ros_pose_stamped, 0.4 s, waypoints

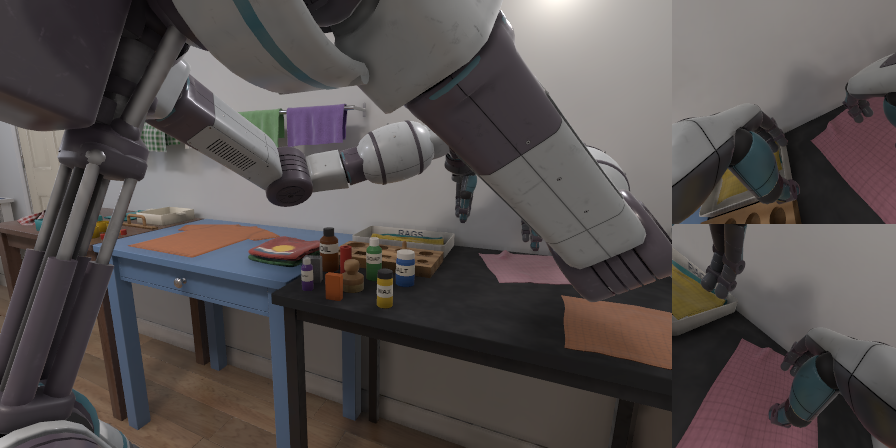R 900 -292 863, 0 0 -100, 96 27 0, 63, tips 22 16 154, 30 100 155, 6 100 154. L 858 -115 927, 0 0 -100, -97 -25 0, 63, tips 21 -16 153, 30 -100 155, 6 -100 155. Base. Camera -199 -388 1120, 81 55 -21, 56 -83 -1
right_pose: {position: {x: 0.8999, y: -0.2922, z: 0.8630}, orientation: {x: -0.604, y: -0.797, z: 0.000, w: 0.002}}
right_gripper: {position: 0.0633}
right_thumb: {thumb_x: 0.0216, thumb_y: 0.0162, thumb_z: 0.1535}
right_index: {index_x: 0.0297, index_y: 0.0997, index_z: 0.1547}
right_middle: {middle_x: 0.0060, middle_y: 0.1001, middle_z: 0.1545}
left_pose: {position: {x: 0.8585, y: -0.1154, z: 0.9270}, orientation: {x: 0.790, y: -0.613, z: -0.001, w: 0.002}}
left_gripper: {position: 0.0634}
left_thumb: {thumb_x: 0.0213, thumb_y: -0.0162, thumb_z: 0.1534}
left_index: {index_x: 0.0299, index_y: -0.1003, index_z: 0.1549}
left_middle: {middle_x: 0.0062, middle_y: -0.0997, middle_z: 0.1548}
base: {forward: 0.0000, left: 0.0000, turn_left: 0.000}

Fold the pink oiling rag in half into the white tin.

right_pose: {position: {x: 0.9418, y: -0.3942, z: 0.8589}, orientation: {x: -0.541, y: -0.841, z: -0.001, w: 0.003}}
right_gripper: {position: 0.0647}
right_thumb: {thumb_x: 0.0216, thumb_y: 0.0153, thumb_z: 0.1535}
right_index: {index_x: 0.0297, index_y: 0.1006, index_z: 0.1547}
right_middle: {middle_x: 0.0060, middle_y: 0.1007, middle_z: 0.1545}
left_pose: {position: {x: 0.8649, y: -0.2236, z: 0.8615}, orientation: {x: 0.837, y: -0.548, z: 0.001, w: -0.002}}
left_gripper: {position: 0.0636}
left_thumb: {thumb_x: 0.0213, thumb_y: -0.0160, thumb_z: 0.1534}
left_index: {index_x: 0.0298, index_y: -0.1006, index_z: 0.1549}
left_middle: {middle_x: 0.0063, middle_y: -0.0998, middle_z: 0.1548}
base: {forward: 0.0000, left: 0.0001, turn_left: 0.000}
